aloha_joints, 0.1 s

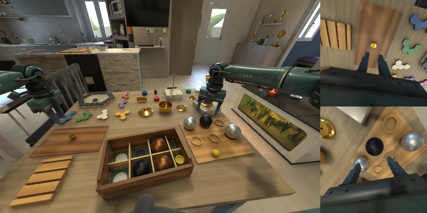R joints 107 43 -114 74 -74 83 -117, 552 -309 137, -1 0 -100, -58 -81 0, 77. L joints 100 52 -99 66 -84 92 -77, 550 408 153, 0 1 -100, 100 -2 0, 26. Torso joints 320. Base. Camera 117 -10 486, 82 -9 -57, -11 -99 0
[1.751, 0.901, -1.729, 1.154, -1.470, 1.606, -1.341, 0.23, 1.875, 0.755, -1.988, 1.292, -1.295, 1.446, -2.051, 0.70, 0.320, 0.000, 0.000, 0.000]

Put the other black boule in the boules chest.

[1.751, 0.901, -1.730, 1.154, -1.470, 1.606, -1.342, 0.23, 1.828, 0.745, -1.994, 1.210, -1.312, 1.415, -2.074, 0.70, 0.320, 0.000, 0.000, 0.000]
